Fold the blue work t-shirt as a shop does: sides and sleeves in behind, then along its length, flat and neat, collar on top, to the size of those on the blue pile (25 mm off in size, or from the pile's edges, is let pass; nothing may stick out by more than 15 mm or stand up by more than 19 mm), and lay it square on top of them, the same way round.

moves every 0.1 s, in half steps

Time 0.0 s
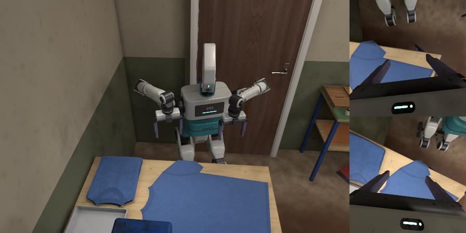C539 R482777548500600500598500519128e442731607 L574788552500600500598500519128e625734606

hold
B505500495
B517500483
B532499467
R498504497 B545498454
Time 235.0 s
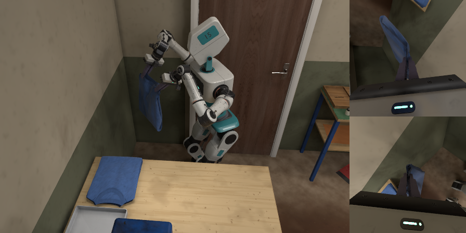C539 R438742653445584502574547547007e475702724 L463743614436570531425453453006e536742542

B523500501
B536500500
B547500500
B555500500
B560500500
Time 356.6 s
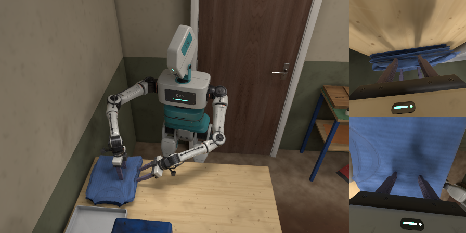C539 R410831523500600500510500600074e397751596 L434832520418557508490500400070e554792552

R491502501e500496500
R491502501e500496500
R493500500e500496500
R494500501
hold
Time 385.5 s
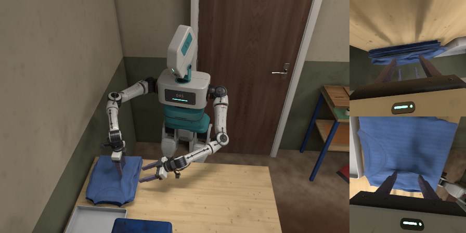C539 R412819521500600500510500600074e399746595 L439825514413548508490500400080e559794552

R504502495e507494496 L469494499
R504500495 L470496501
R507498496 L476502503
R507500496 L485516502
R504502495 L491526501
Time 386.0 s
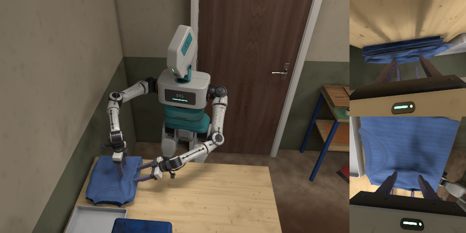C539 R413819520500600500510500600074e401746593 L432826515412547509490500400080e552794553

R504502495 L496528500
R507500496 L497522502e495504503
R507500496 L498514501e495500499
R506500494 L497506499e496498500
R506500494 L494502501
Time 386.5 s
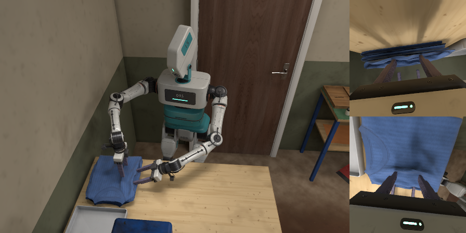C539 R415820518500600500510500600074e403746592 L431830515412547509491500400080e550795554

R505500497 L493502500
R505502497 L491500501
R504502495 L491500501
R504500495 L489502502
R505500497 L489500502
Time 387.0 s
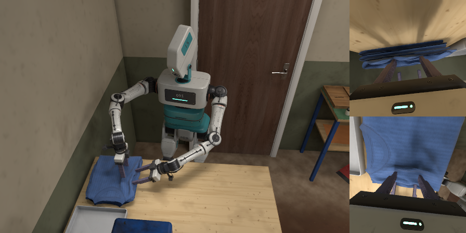C539 R416820517500600500510500599074e404746591 L429830515412547509491500400080e548794554

R505500497 L491500501
L493502500
R502500496 L493502500
R502502496 L493500500
R502510499
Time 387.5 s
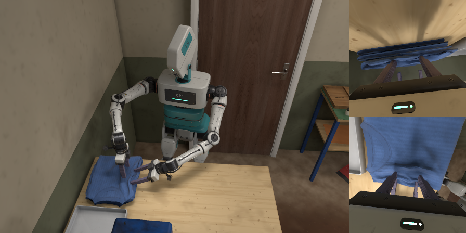C539 R417820516500600500510500599074e405746590 L427830515412547509491500400080e546794555

R500520500 L498502501
R500528500
R502530499
R502532499
R502532499
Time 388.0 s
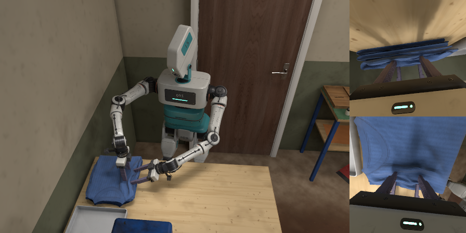C539 R418827516500600500510500599074e405750590 L427830515412547508491500400080e546794555

R500528500
R500522500
R500514500
hold
hold
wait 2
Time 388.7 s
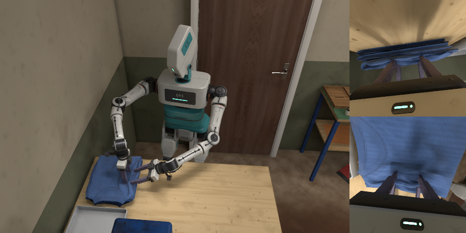C539 R418831516500600500510500599074e405753590 L427830515412547508491500400080e546794555

L500494500
L500488500
L502484499
L503484498
L508484498
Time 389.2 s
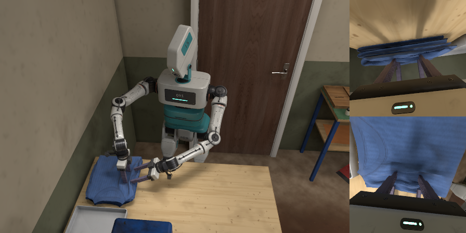C539 R418831516500600500510500599074e405753590 L427827515412547508491500400080e547793554

L513486499
L517490497
L512496497
L510506497
L506516499
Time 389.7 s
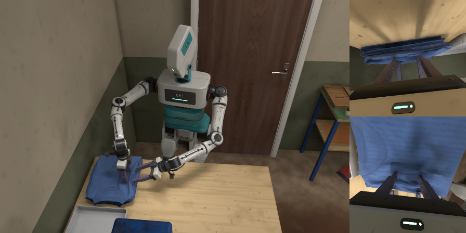C539 R418831516500600500510500599074e405753590 L431826515412547508491500400080e551793553

L503520501
L498518501
L498516501
L500514500
L499510498
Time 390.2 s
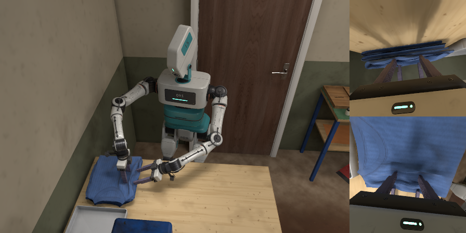C539 R418831516500600500510500599074e405753589 L431830515412547508491500400080e550795554

hold
hold
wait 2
R500494504
R500484507
R500474507 L500502500
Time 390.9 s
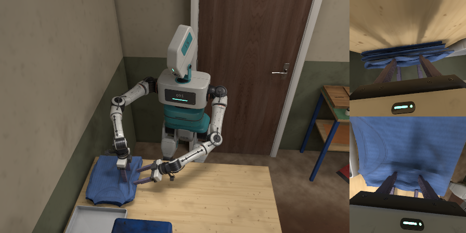C539 R418829517500600500510500599074e404752590 L431831515412547509490501400080e550795554

R498470508e492476510
R498472508
R500476507
L497502499
R500496500 L496502500
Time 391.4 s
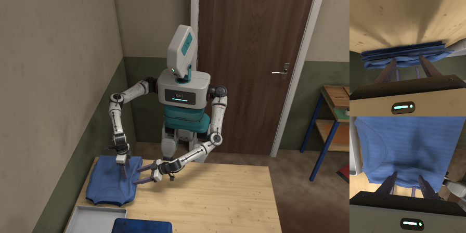C539 R417823519500600500510500599074e402747592 L431831515412547509491501400080e550795554

R500500500 L493502500
L493502500
L491502501
L489500502
L489500502
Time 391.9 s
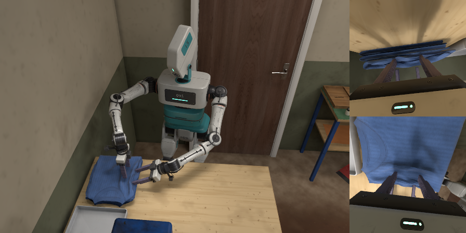C539 R418823519500600500510500599074e402747592 L429831515412547509490501400080e548795555

L491502501
L491502501
L491500501
hold
R500502500 L494500501
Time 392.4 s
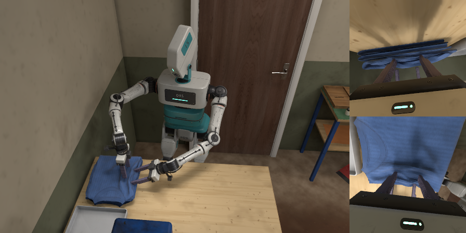C539 R417823519500600500510500599074e402747592 L427831515412547509491501400080e546795555

R501510502
R504520502
R505526504
R505530504
R504528502
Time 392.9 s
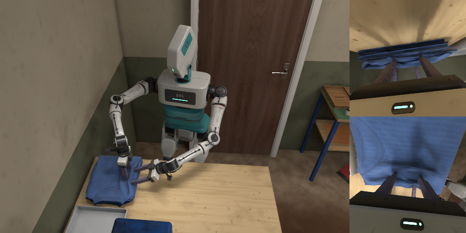C539 R419829520500600500510500599074e402750592 L427831515412547509491500400080e546794555

R504524502
R504514502
hold
hold
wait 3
L499494498
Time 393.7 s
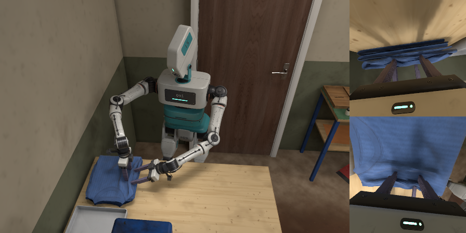C539 R419831520500600500510500599074e402751592 L427830515412547509491500400080e546794555

L502486499
L503482501
L505484501500500500497
L509486504e518492492
L515488510
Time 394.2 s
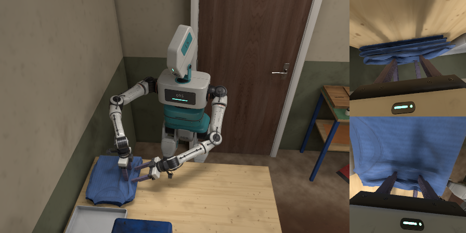C539 R419831520500600500510500599074e402751592 L429826516412547508491500400080e549793553

L516488516
L514492520500502500496
L510498522
L506504522
L505510520
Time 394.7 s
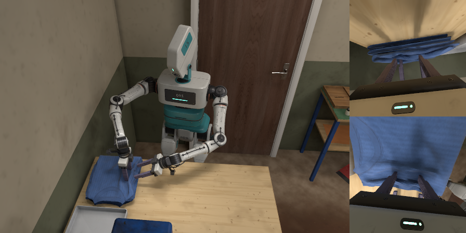C539 R419831520500600500510500599074e402751592 L432825522412547509490500400076e556794553

L502514520
L500518512
L499518503
L497518499
L496518500500500500497
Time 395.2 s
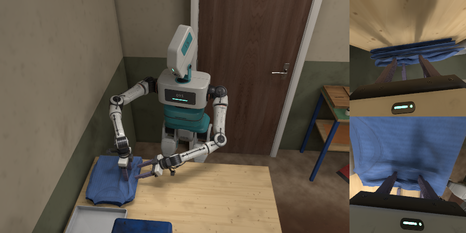C539 R419831520500600500510500599074e402751592 L432830524412547509490500401076e557797554

hold
hold
L499502498500500500496
L499502498500500500490
hold
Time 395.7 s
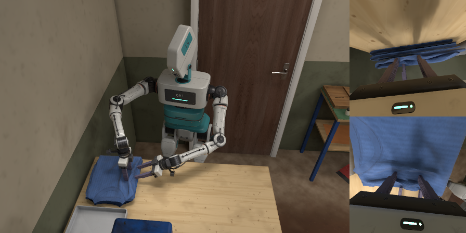C539 R419831520500600500510500599074e402751592 L431831524412547509490500401065e556798555

L500500500500500500510
hold
hold
hold
hold
hold
L500502500
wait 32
R500502500
R500500500
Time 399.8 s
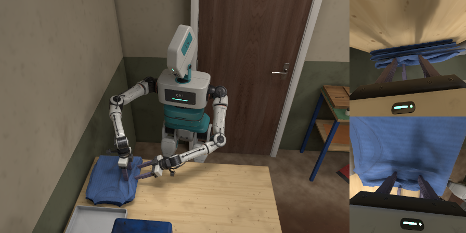C539 R419831520500600500510500599074e402751592 L431831524412547509490500401075e556798555

R503500501
R505502501
R509502499
R509502499
R509502499
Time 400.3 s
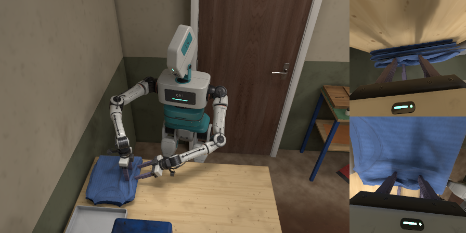C539 R420831520500600500510500599074e402751592 L431831524412547509490500401075e556798555

R509502499
R511502498
R511502498
R511502498
R509502499
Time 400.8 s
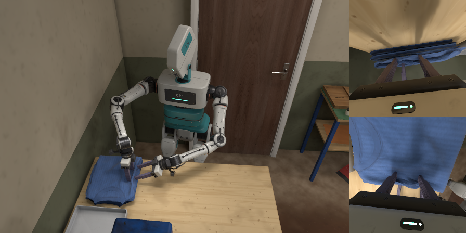C539 R423831520500600500510500599074e403751591 L431831524412547509490500401075e556798555

R509500499
hold
R506502499
hold
hold
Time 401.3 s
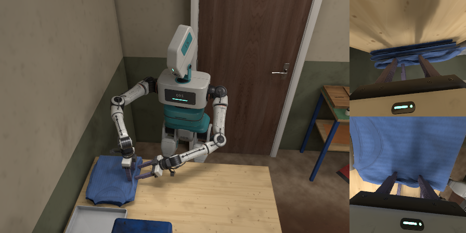C539 R424831520500600500510500599074e404751591 L431831524412547509490500401075e556798555

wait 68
L502492499
L504482500
L508478498
L512482497
L521484497
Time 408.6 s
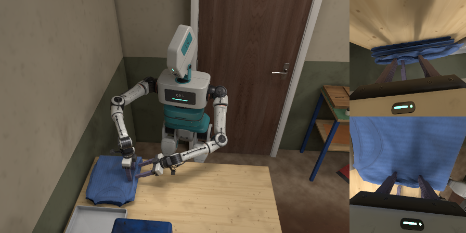C539 R424831519500600500510500599074e404751591 L433827524412547509490500401075e558796554

R500500500 L524486497500500500512
R500492500 L526494494e526494494
R500484500e501484502 L527502491500500500529
R500476500 L524510490
R500470500 L521514492501500497540
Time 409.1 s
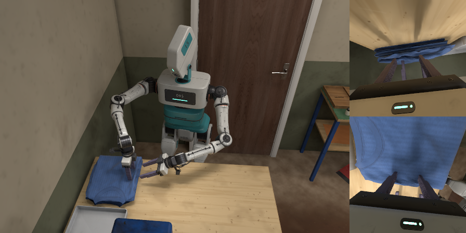C539 R424828519500600500510500599074e404748591 L440826522412547509490500400090e565796553

R498472501 L521518492500500493500
R496472500 L518518494498500489512
R493474500 L513520495498500489500
R489476502 L511522496499500491504
R487478501 L510524497499500491500
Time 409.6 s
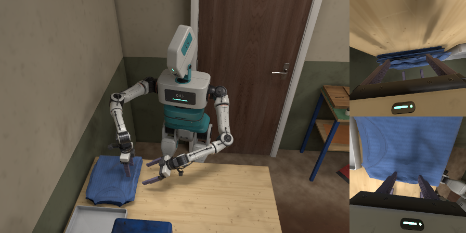C539 R423821520500600500510500600074e403745592 L445831520416554508490500400128e566794552

R488480500 L508520498499500491500
L503512498
R497498502
hold
hold
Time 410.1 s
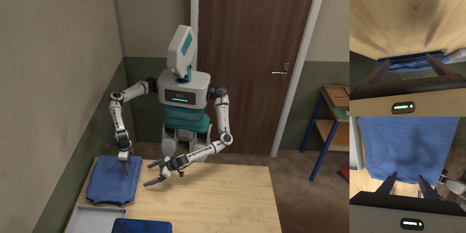C539 R421818520500600500510500599074e402744593 L446834520418557508490500400128e566794552

R503502494500500500497 L497498488499500503477
R506502487500500500492 L495498473500500504460
R510504485 L494500466501500506460
R509504483500500500486 L491498466501500506460
R509502481 L486498469500500507500
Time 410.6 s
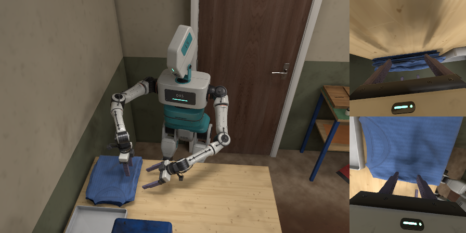C539 R423819517500600500510500599060e406746590 L444834513416554509490501401106e561795552

R511502480500500500494 L483496471500500507460
R511504480 L481498476501498509460
R511504480500500500494 L477496481501498509474
R511504480 L475498489
R509504481498500501497 L474498495499500503500
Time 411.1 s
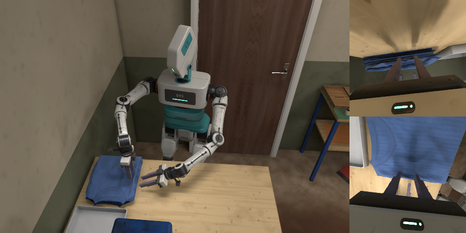C539 R426819511500600501510499599048e414748585 L439833507413548509490500400045e551794553

R507504484 L476500498
R506504487 L479502503
R505510492 L486500504
R502518496
R500526500
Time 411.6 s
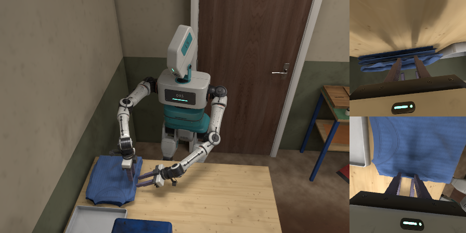C539 R427822508500600500510500599045e418750583 L434833508412547509490500400045e547793554

R500532500
R500534500
R502532499
R503528501
R502524499e507504496
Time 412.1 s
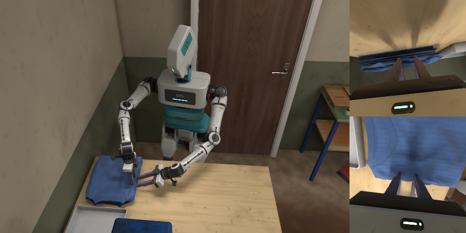C539 R427830508500600500510500599045e418755583 L434833508412547509490500400045e547793554

R500514500e503500498
hold
R498506501
hold
hold
hold
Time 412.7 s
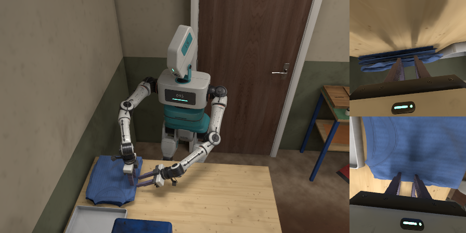C539 R428832508500600499510501599045e418754582 L434833508412547509490500400045e547794554

R498492501
R498476501
R500468500
R501466502 L501500502
R500472504 L511500507
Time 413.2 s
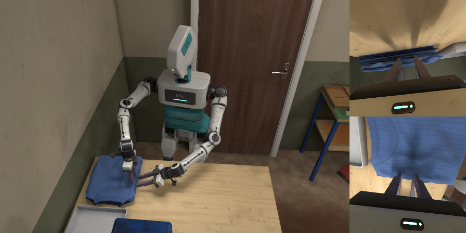C539 R428825509500600500510500600045e417751583 L434833508412547509490500400045e547794554

R500478507 L523502512
R501482521 L525502518e545510497
R504484535 L517500525
R505488544 L511500535
R504492546 L509500543
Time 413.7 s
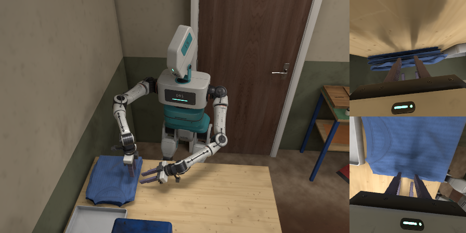C539 R428821517500600499510501599045e409747588 L439833515412547508490500400045e558797554

R504496542e464482526 L504500546
R503500537e472482523 L501500548
R502502536 L496500544
R504506535 L494500536
R504506530 L485500530
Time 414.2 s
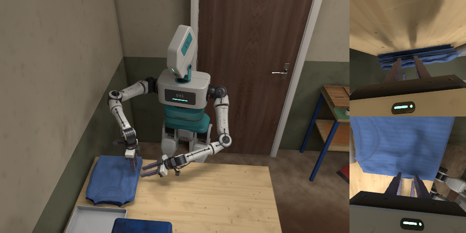C539 R429821527500600499510501599045e400743595 L439833527412547508490500400045e565799555

R502508527 L480500521
R500516516 L484500512
R500526504
R500534500 L500500500
R502536499
